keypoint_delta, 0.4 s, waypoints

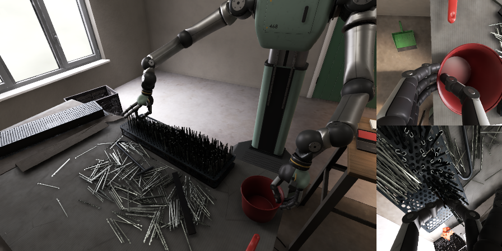R -302 618 993, -30 94 -15, -85 -34 -41, 0, tips 0 -1 140, 23 103 128, 0 17 147, -23 103 128. L 295 633 424, -25 94 -23, -79 -5 62, 1, tips 0 10 144, 23 -7 146, 0 -8 147, -23 -5 145. Camera 740, -3 57 82, 100 5 0

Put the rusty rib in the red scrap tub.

R501490500504502501496499497t500502499i500500500m500498499r500500500 L500500500504500497497500503t500491496i500503499m500509496r500504498
